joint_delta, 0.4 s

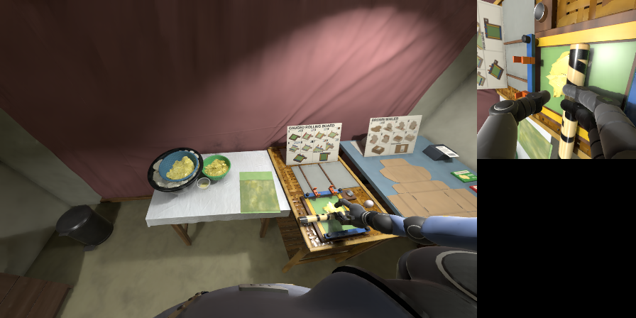R joints 53 96 -114 120 9 -24 -96, 456 -631 97, 61 -1 -79, -79 1 -61, 19, tips 0 -22 176, 15 20 178, -15 18 178. Torso joints 870. Base. Camera 132 -23 933, 69 -10 -72, -16 -99 -1

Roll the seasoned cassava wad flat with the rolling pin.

R486497476490586518468487t500506500i500493500m500492500 B500500500
